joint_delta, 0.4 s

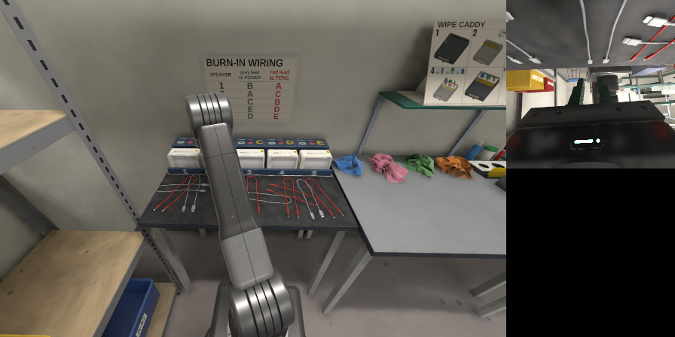R joints -25 54 65 13 112 14, 463 167 73, -78 -13 -62, 17 -99 0, 23. Torso joints 368. Base. Head 3 38. Camera -82 6 623, 79 4 -62, 5 -100 0

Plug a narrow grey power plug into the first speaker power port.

R493502569501429490500 B500500500
